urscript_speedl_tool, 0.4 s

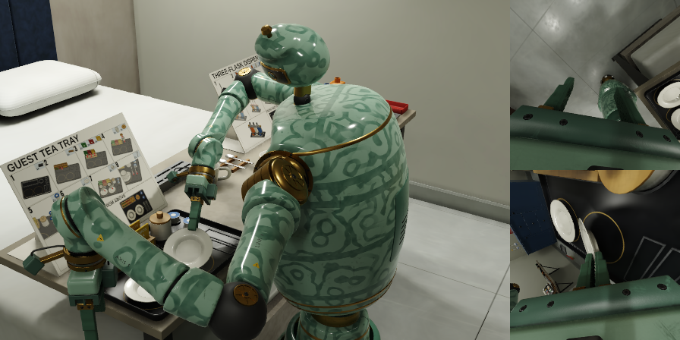R -154 825 1367, -13 72 -69, 13 70 70, 4. L -273 706 858, 0 100 0, -7 0 100, 70. Base. Camera 903, 0 44 90, 100 0 0

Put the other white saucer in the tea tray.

speedl(in_tool([0.002, 0.032, 0.023, 0.02, 0.00, -0.03]), a=5) # right
rq_move(255) # right
speedl(in_tool([0.000, 0.000, 0.000, 0.00, 0.00, 0.00]), a=5) # left
rq_move(93) # left
set_base([0.000, 0.000, 0.000])
